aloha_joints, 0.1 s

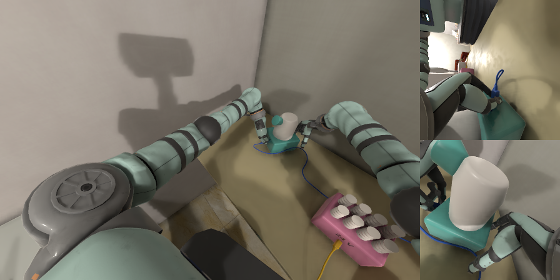R joints 83 12 -49 29 91 -69 19, 667 -3 866, -23 10 -97, 85 50 -15, 54, tips 13 -9 104, 13 78 106, 6 37 62. L joints 73 18 -17 24 117 -121 -109, 609 112 843, 29 -41 -86, 86 52 5, 1, tips 22 -32 103, 13 -53 105, 6 -38 53. Torso joints 228. Base. Head 35 42. Camera 137 48 1349, 50 43 -75, 57 -82 -8
[1.280, 0.311, -0.303, 0.423, 2.041, -2.114, -1.896, 0.01, 0.022, -0.032, 0.103, 0.013, -0.053, 0.105, 0.006, -0.038, 0.053, 1.447, 0.210, -0.849, 0.498, 1.592, -1.205, 0.325, 0.67, 0.013, -0.009, 0.104, 0.013, 0.078, 0.106, 0.006, 0.037, 0.062, 0.228, 0.000, 0.000, 0.000, 0.612, 0.732]

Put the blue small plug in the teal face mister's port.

[1.252, 0.321, -0.302, 0.478, 2.044, -2.108, -1.862, 0.00, 0.021, -0.059, 0.087, 0.020, -0.022, 0.088, 0.006, -0.038, 0.053, 1.449, 0.206, -0.848, 0.493, 1.595, -1.207, 0.318, 0.65, 0.013, -0.009, 0.104, 0.015, 0.076, 0.107, 0.006, 0.037, 0.061, 0.228, 0.000, 0.000, 0.000, 0.611, 0.733]
